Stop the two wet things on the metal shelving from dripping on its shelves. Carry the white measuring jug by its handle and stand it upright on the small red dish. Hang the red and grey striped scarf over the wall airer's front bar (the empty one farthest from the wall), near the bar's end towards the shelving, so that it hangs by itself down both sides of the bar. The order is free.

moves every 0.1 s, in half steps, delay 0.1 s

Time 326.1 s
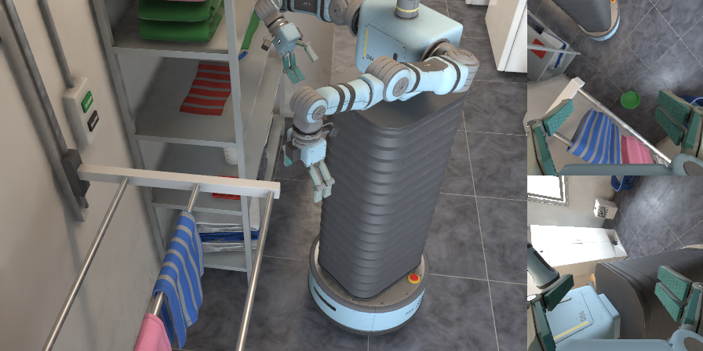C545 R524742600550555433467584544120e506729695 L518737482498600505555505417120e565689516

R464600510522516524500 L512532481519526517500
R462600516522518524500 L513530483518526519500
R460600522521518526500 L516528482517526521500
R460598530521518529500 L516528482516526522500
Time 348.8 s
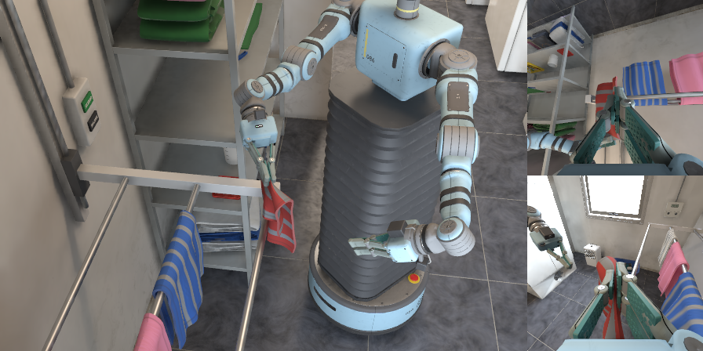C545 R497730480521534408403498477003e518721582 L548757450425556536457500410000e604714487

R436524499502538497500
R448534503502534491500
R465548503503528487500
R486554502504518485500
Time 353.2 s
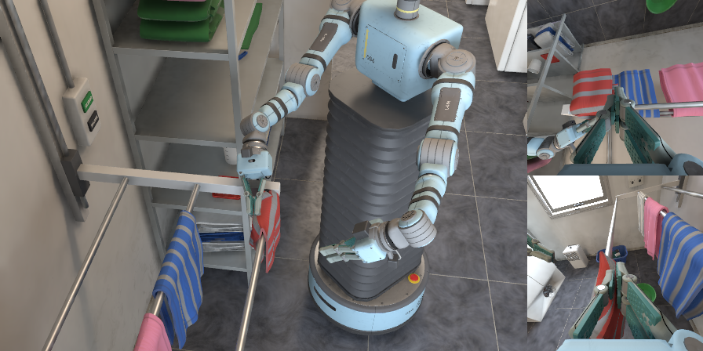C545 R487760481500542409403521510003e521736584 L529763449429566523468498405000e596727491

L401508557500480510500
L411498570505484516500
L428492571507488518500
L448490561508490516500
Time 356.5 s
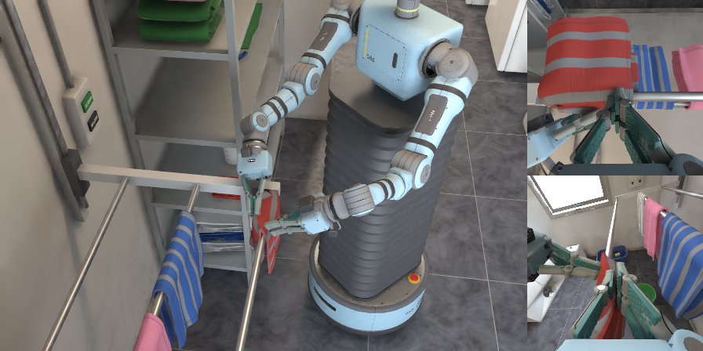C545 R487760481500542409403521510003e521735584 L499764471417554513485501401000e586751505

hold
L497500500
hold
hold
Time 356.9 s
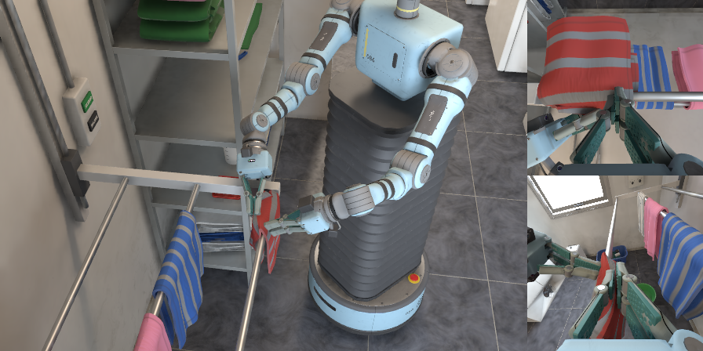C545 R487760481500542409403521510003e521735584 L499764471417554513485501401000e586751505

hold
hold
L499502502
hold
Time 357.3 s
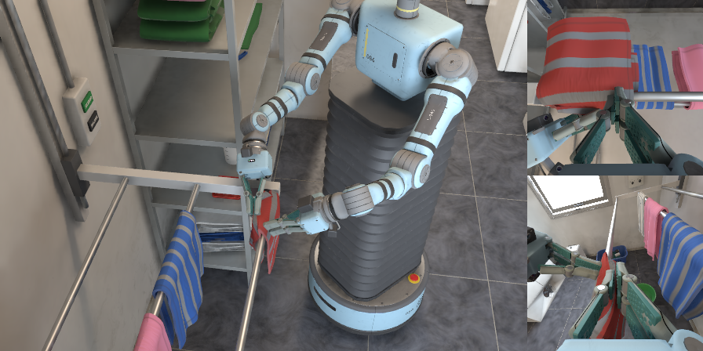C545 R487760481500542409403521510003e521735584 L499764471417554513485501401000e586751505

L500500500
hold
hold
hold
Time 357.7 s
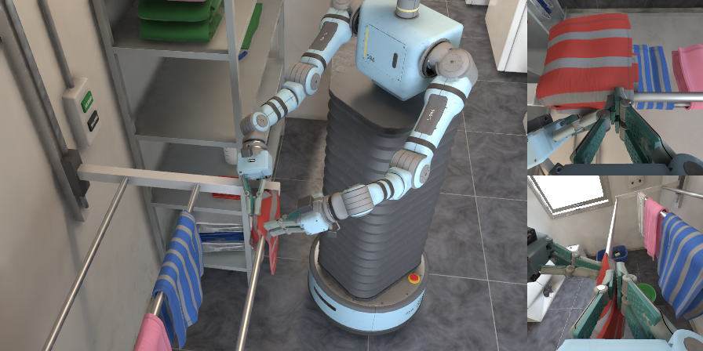C545 R487760481500542409403521510003e521735584 L499764471417554513485500401000e585751505

L499500502
hold
hold
hold
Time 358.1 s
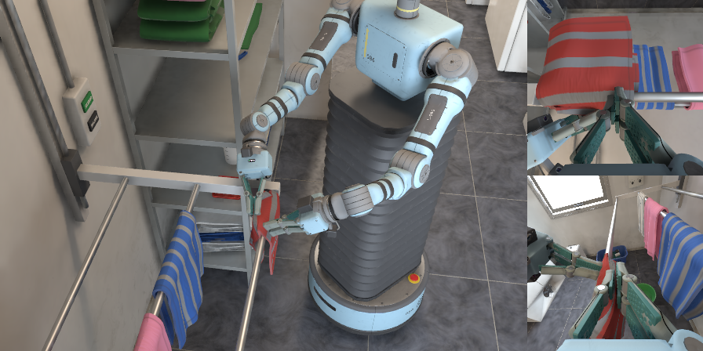C545 R487760481500542409403521510003e521735584 L499764471417554513485500401000e585751506

L497502500
hold
hold
hold
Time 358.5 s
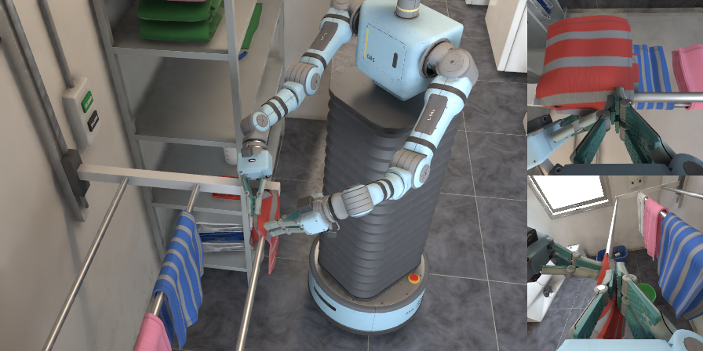C545 R487760482500542409403521510003e521735584 L499765471417554513485500401000e585750506

hold
hold
hold
hold
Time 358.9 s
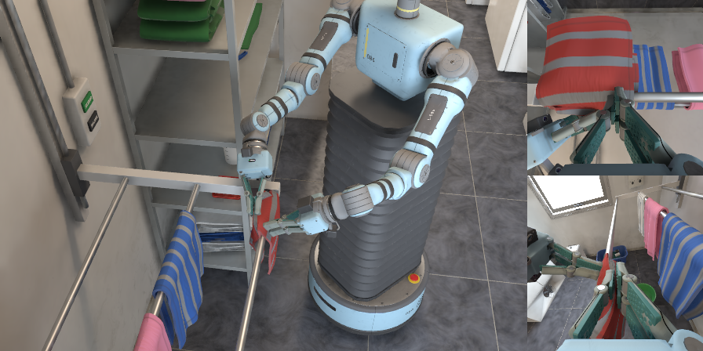C545 R487760481500542409403521510003e521735584 L499765471417554513485500401000e585750506

hold
hold
L496502502
hold
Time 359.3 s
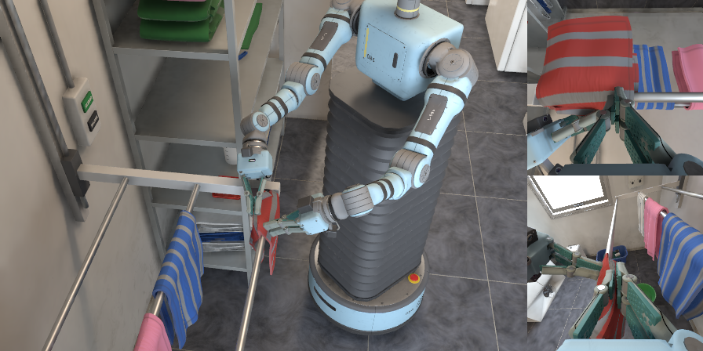C545 R487760482500542409403521510003e521735584 L499765471417554513485500401000e585750506

L497502500
hold
hold
hold
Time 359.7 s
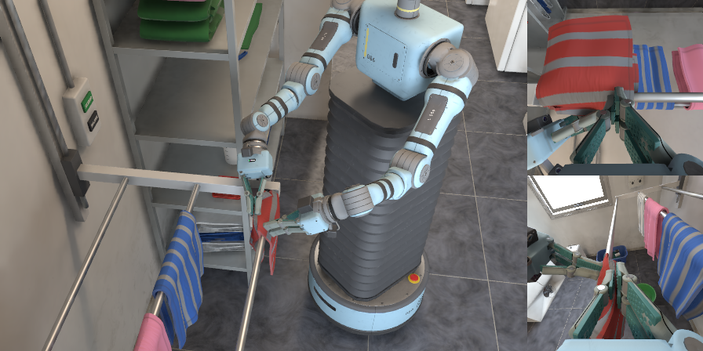C545 R487760482500542409403521510003e521735584 L499765471417554513485500401000e585750506

hold
hold
hold
hold
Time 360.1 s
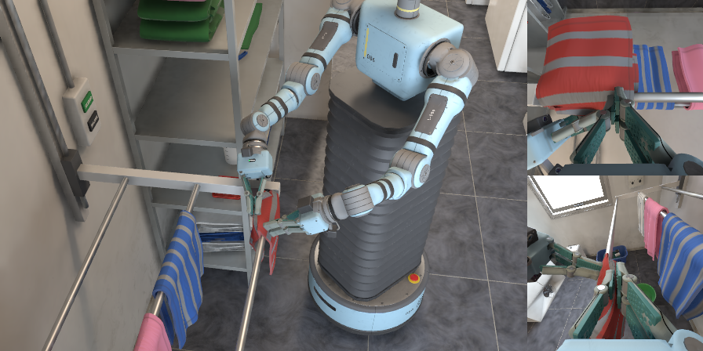C545 R487760482500542409403521510003e521735584 L499765471417554513485500401000e585750506

hold
hold
hold
hold
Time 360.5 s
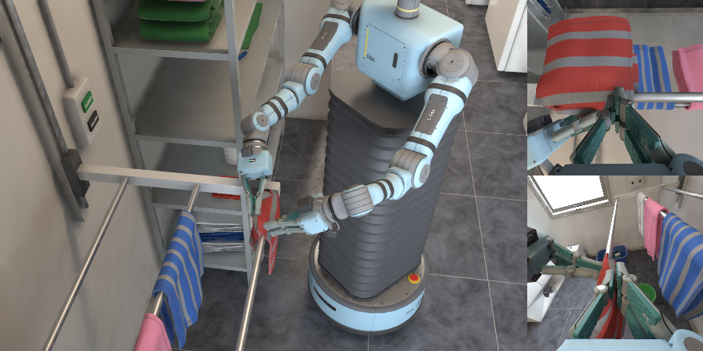C545 R487760482500542409403521510003e521735584 L499765471417554513485500401000e585750506

L496502502
hold
hold
L494502501
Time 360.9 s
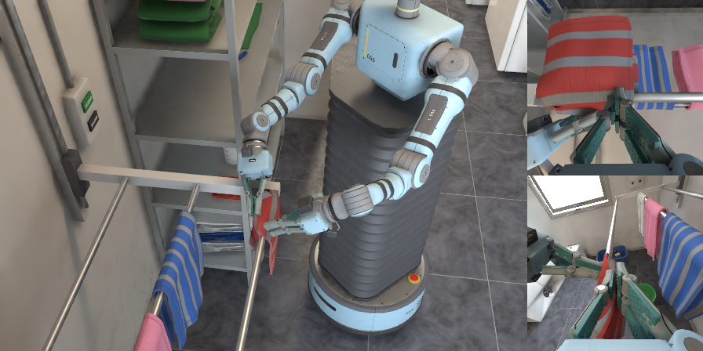C545 R487760481500542409403521510003e521735584 L499765471417554513485500401000e585751506

hold
hold
hold
R497500500500500500534
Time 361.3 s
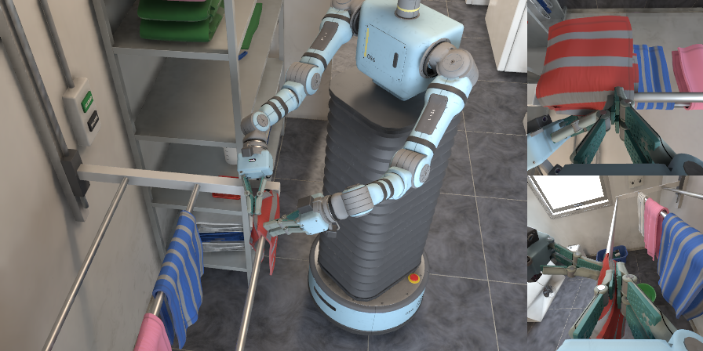C545 R487760482500542409403521510003e521735584 L499765471417554513485500401000e585750506

hold
hold
hold
L493504502
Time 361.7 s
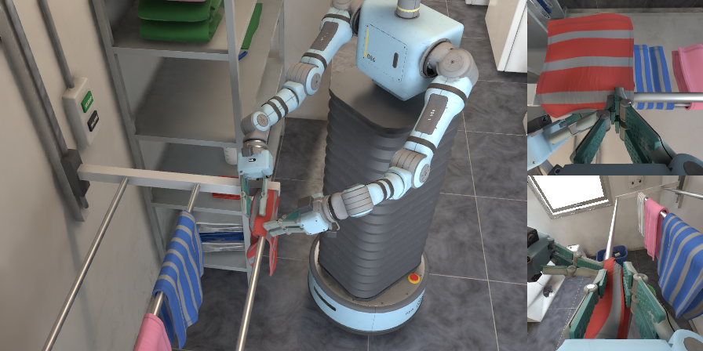C545 R487760482499542409403521510035e521735584 L499765471417554513485500401000e585750506

hold
R497502500 L494502501
hold
L493504502
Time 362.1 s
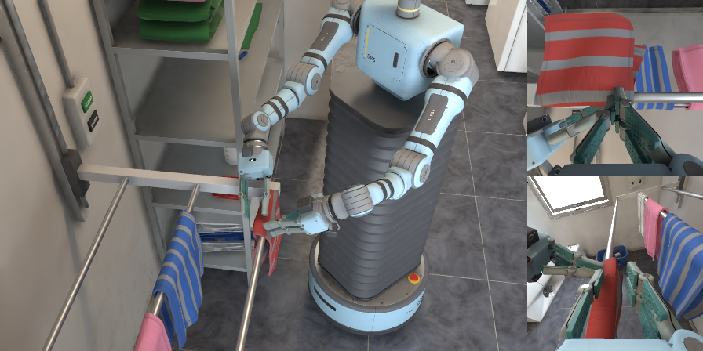C545 R488760482499542409403521510037e521735584 L499765471417554513485500401000e585750506

hold
hold
hold
hold
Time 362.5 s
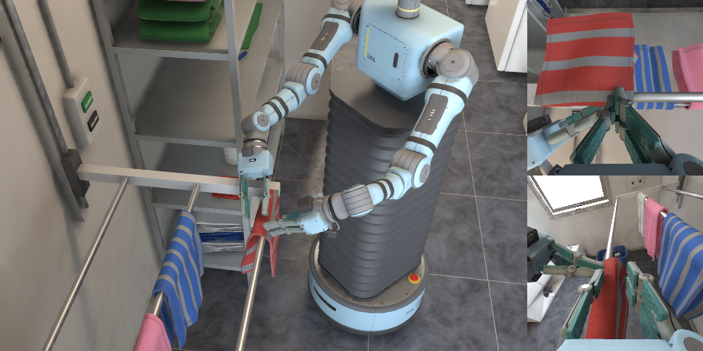C545 R488760482499542409403521510037e521735584 L499765471417554513485500401000e585750506

R496502499
R493504500
hold
hold
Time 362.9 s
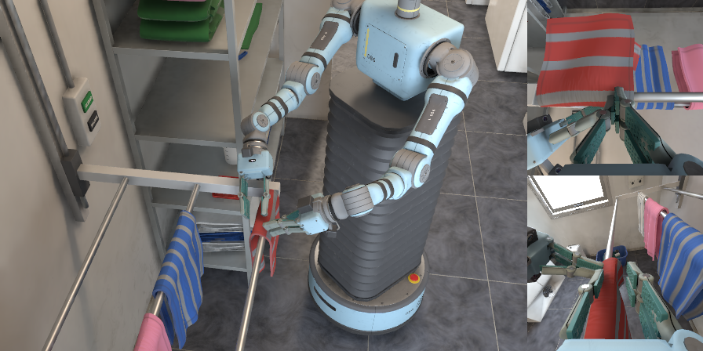C545 R487760481499542409403521510037e520734584 L499765471417554513485500401000e585750506

hold
hold
hold
hold
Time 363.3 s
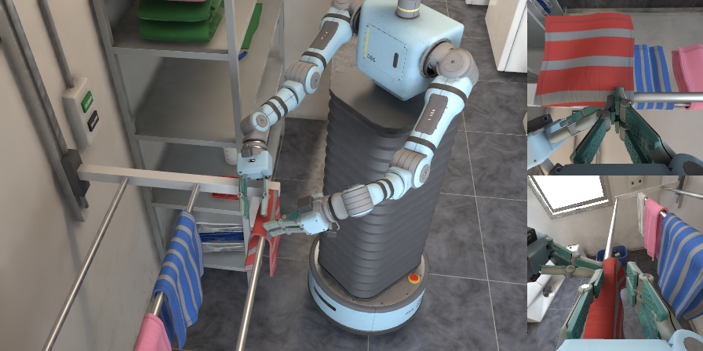C545 R487760481499542409403521510037e520734584 L499765471417554513485500401000e585750506

hold
hold
hold
hold
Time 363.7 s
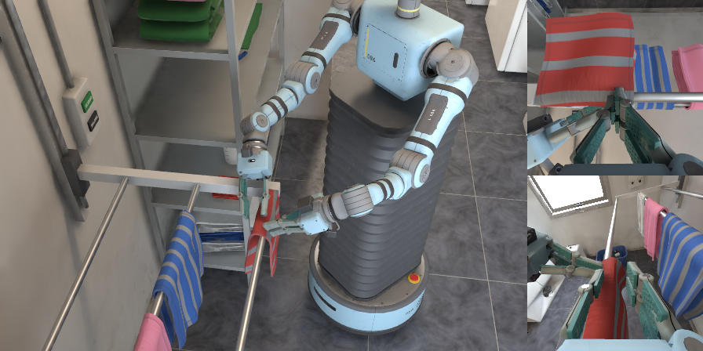C545 R487760481499542409403521510037e520734584 L499765471417554513485500401000e585750506

hold
hold
hold
hold
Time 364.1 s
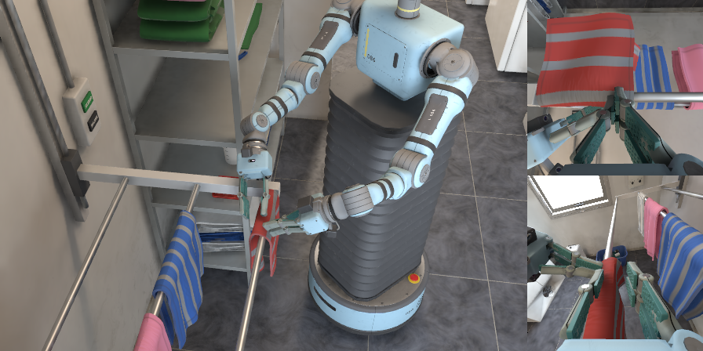C545 R487760481499542409403521510037e520734584 L499765471417554513485500401000e585750506

hold
hold
hold
hold
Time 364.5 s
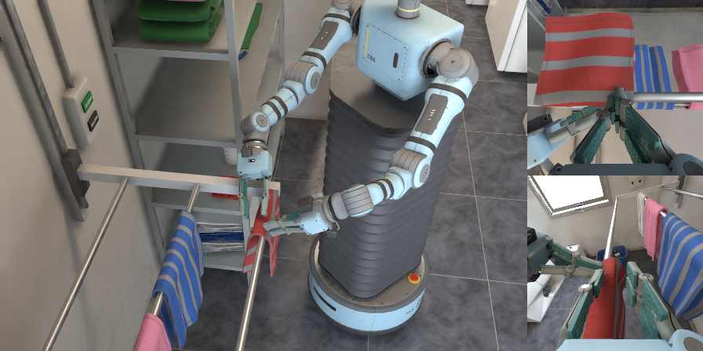C545 R487760481499542409403521510037e520734584 L499765471417554513485500401000e585750506

hold
hold
hold
hold
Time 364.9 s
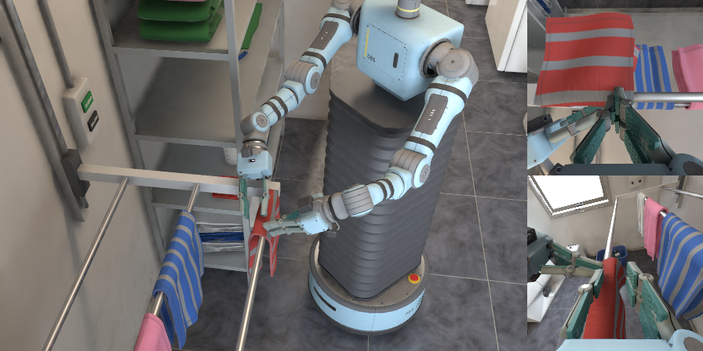C545 R487760481499542409403521510037e520734584 L499765471417554513485500401000e585750506

hold
hold
hold
hold
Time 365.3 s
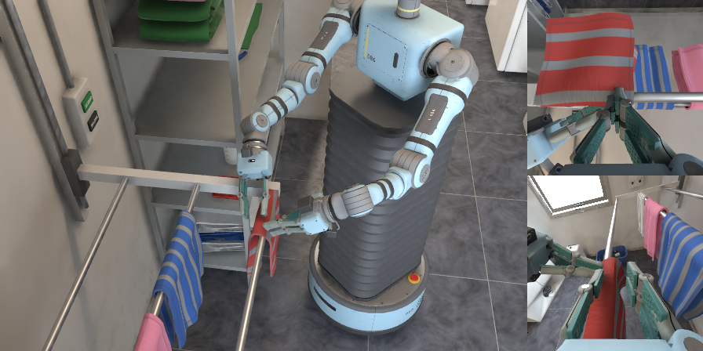C545 R487760481499542409403521510037e520734584 L499765471417554513485500401000e585750506

hold
hold
hold
hold
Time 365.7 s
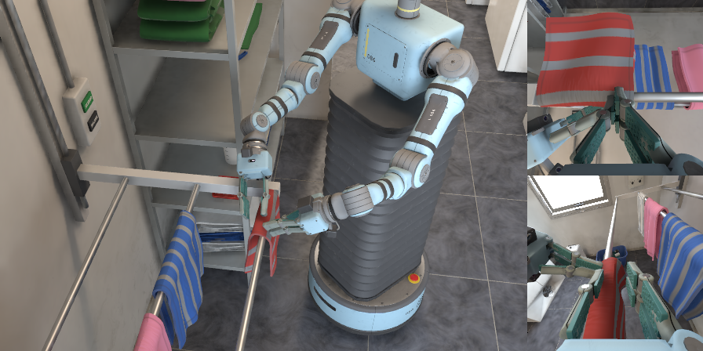C545 R487760481499542409403521510037e520734584 L499765471417554513485500401000e585750506

hold
hold
hold
hold
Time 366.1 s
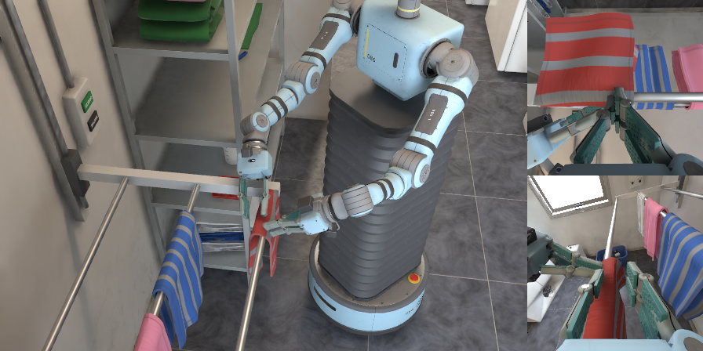C545 R487760481499542409403521510037e520734584 L499765471417554513485500401000e585750506

hold
hold
hold
hold
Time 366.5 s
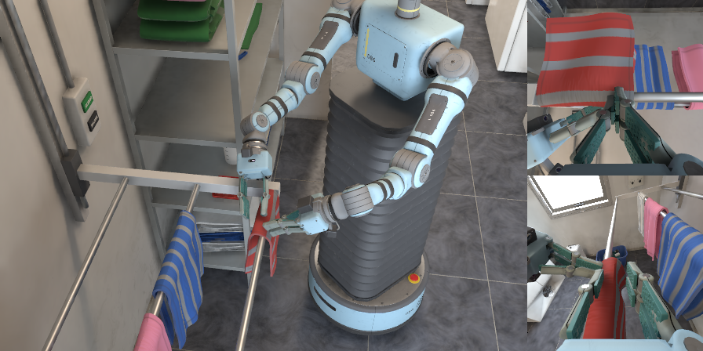C545 R487760481499542409403521510037e520734584 L499765471417554513485500401000e585750506

hold
hold
hold
hold
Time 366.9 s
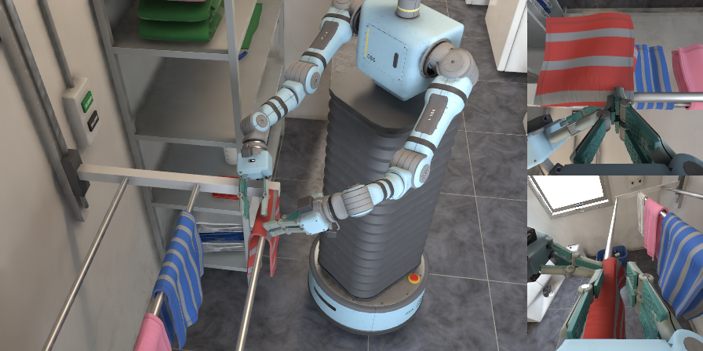C545 R487760481499542409403521510037e520734584 L499765471417554513485500401000e585750506

hold
hold
hold
hold
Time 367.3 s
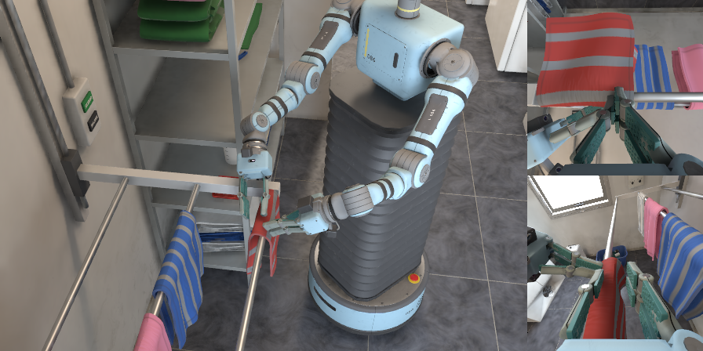C545 R487760481499542409403521510037e520734584 L499765471417554513485500401000e585750506

hold
hold
hold
hold
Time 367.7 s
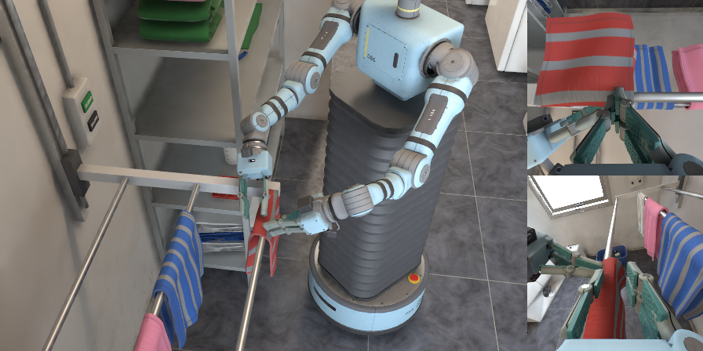C545 R487760481499542409403521510037e520734584 L499765471417554513485500401000e585750506

hold
hold
hold
hold
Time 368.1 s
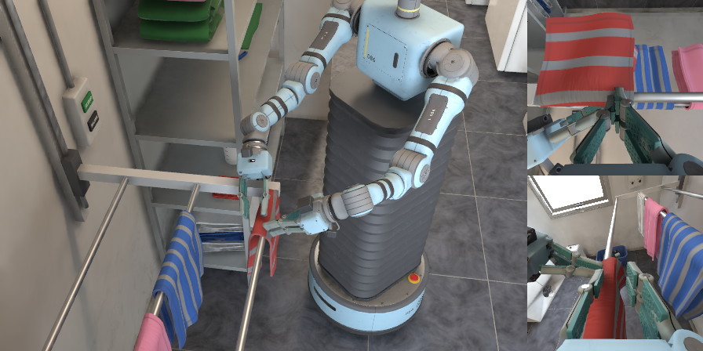C545 R487760481499542409403521510037e520734584 L499765471417554513485500401000e585750506

hold
hold
hold
hold
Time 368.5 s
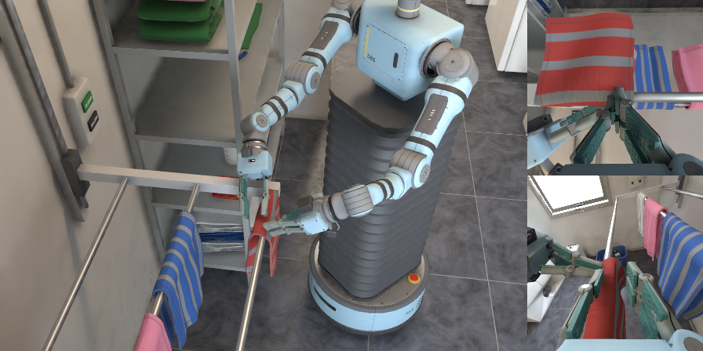C545 R487760481499542409403521510037e520734584 L499765471417554513485500401000e585750506

hold
hold
hold
hold
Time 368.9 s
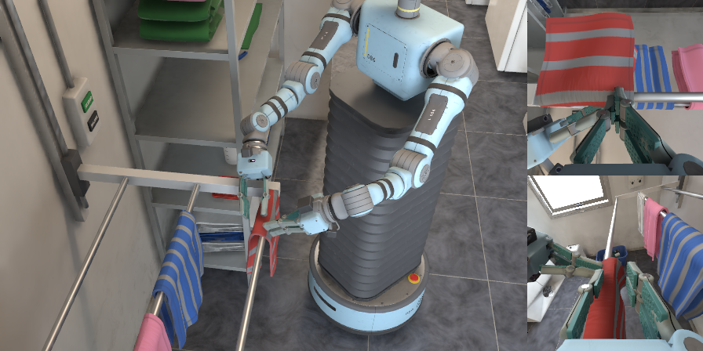C545 R487760481499542409403521510037e520734584 L499765471417554513485500401000e585750506

hold
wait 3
R487484500498500503505 L499500502
R477464500494502505500 L506496499
R468446506492502507500 L517488498
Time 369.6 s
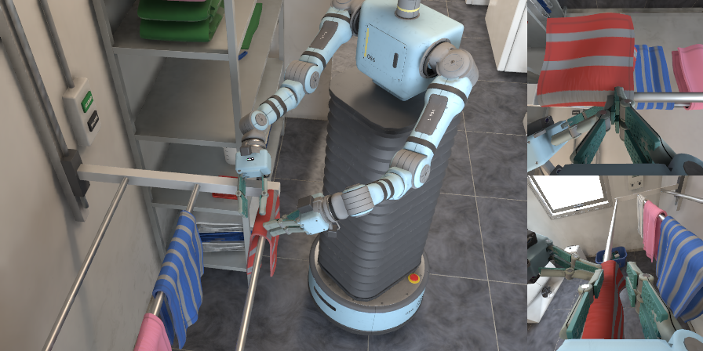C545 R485758481499541409402519510040e520734584 L499764471417554513485500401000e585751506

R465434519494500511500 L534478496500500500510
R473448552500496510500 L559462489500502500508
R486476587506490505500 L581454484500504500532
R493498605510490503500 L580462478500508500500
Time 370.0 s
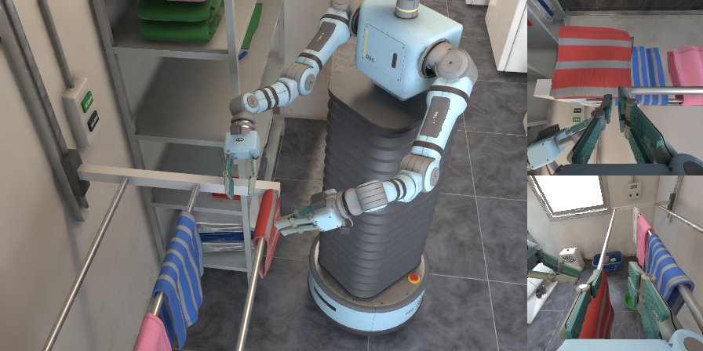C545 R478747490497540408401513509042e518737586 L508759469417554513484500401007e591752503

R496510608509492502497 L571476474500510500540
R500520606506492502500 L562486472502512501537
R505528602506492502500 L556490470502512501540
R511536601506494502500 L556490470500512500524
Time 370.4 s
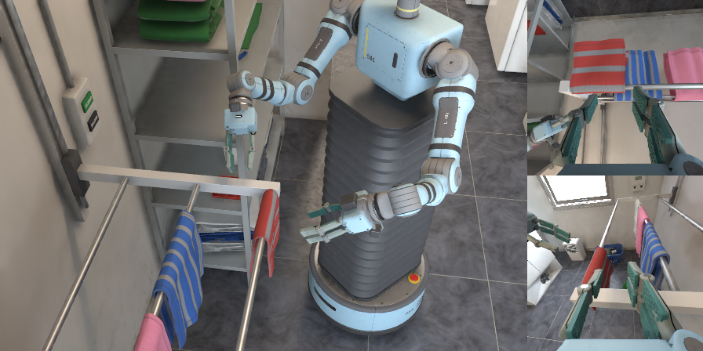C545 R478749514500544410401510505039e517753597 L524754463418554519477500403061e603748496

R515540595504496501500 L556490473500512500540
R522546593504496501500 L556490473500510500500
R528552592503496502497 L553490473499510502531
R533558586 L544494478500508500500
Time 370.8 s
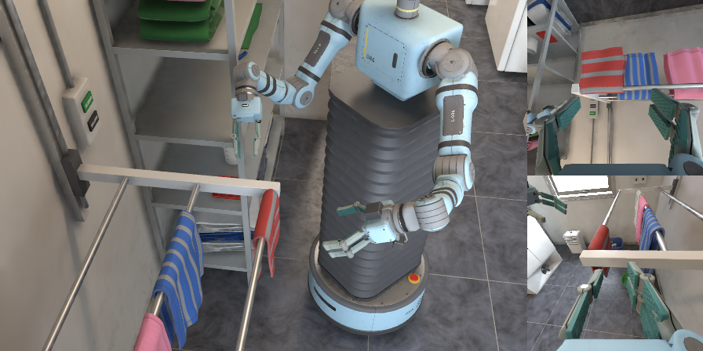C545 R482758535500547412400508504039e519767611 L536752456419553526469500405112e608742492

R537566584502498501500 L533494483498506499500
R537570576502498501500 L516496492498504499500
R535572572
R531572574 L500500500
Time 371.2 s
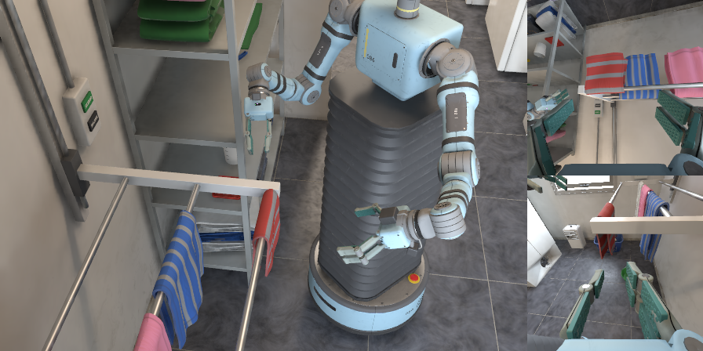C545 R489772553499547412400506504036e526779632 L542751453420553530465500406120e610737490

R526574575
R520578579501496498500
R515576579500496497500
R511574581
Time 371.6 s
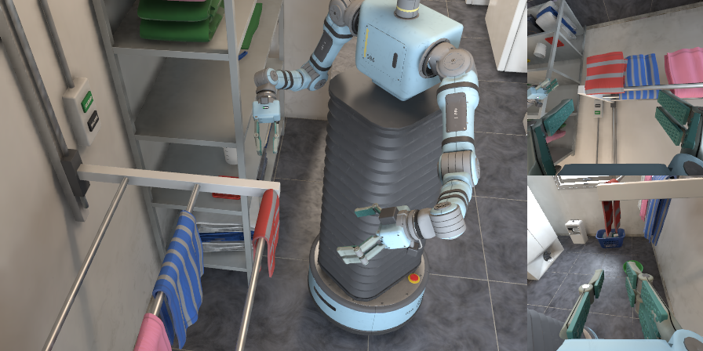C545 R494788569501547412400506502036e534782656 L542751453421553530465500406120e610737490

R508572582501500496497
R507568583
R504566586501500496500
R503562588502502494500
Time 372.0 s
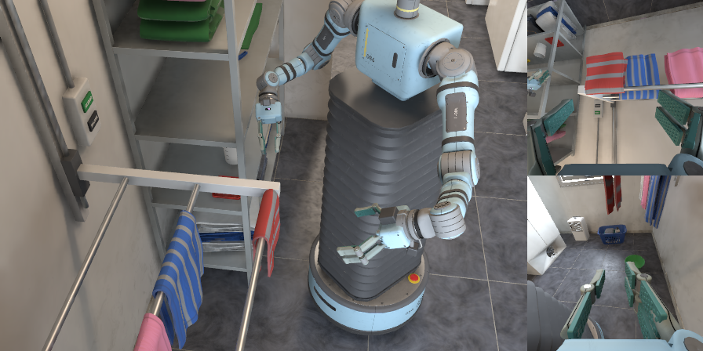C545 R496803588502547412400509502033e538776678 L542751453421553530465500406120e610737490

R503558591502504497500
R504556594502506497500
R504552594502508497500
R504546596502508497500
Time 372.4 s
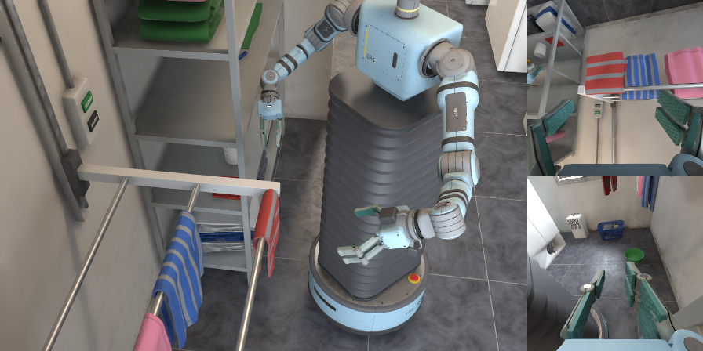C545 R496815608501547412401512506033e540766692 L542751453421553530465500406120e610737490

R506544600502510497497
R506538600503512500500
R506532600502512501500
R508526602502512501500
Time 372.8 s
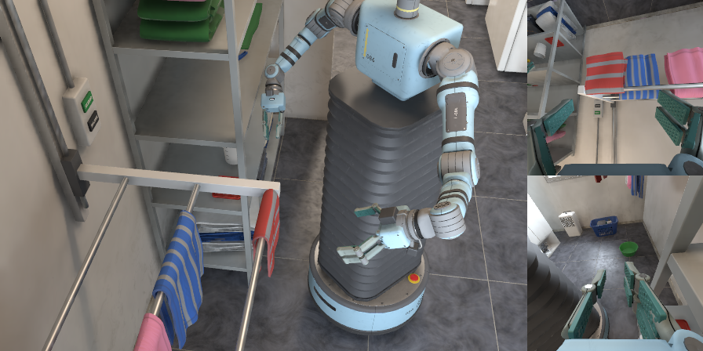C545 R497824631494549413402512514030e541758701 L542751453421553530465500406120e610737490

R508520602502514501500
R508514604503516502500
R510510606504518505500
R509504603502518507500
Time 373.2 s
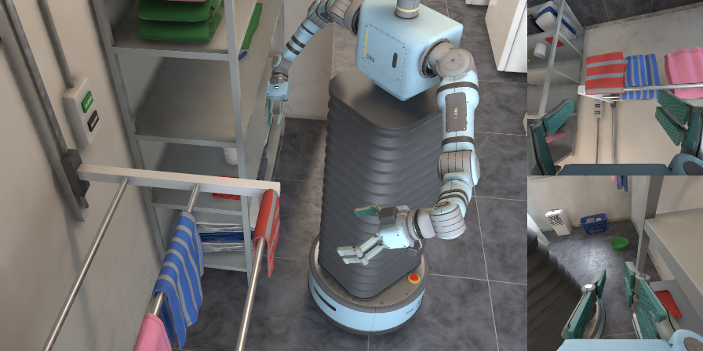C545 R499828654483550415404510525030e543751706 L542751453421553530465500406120e610737490

R508496602502518507500
R509490603502518507500
R511488601504520508500
R512482603506522509500
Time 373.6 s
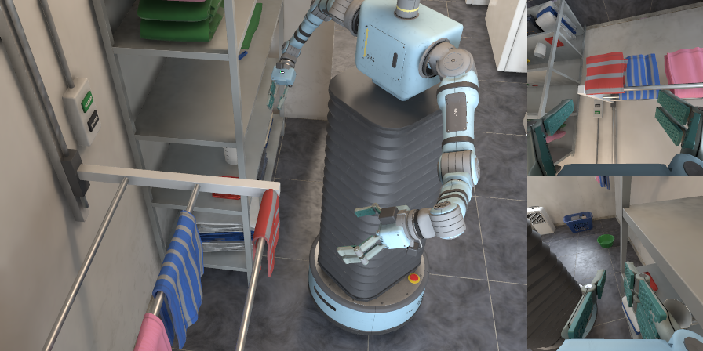C545 R500827675471551419407505536030e546746709 L542751453421553530465500406120e610737490

R512476600506522509500
R513472601504522511500
R516470598506522512500
R513474578506518509500
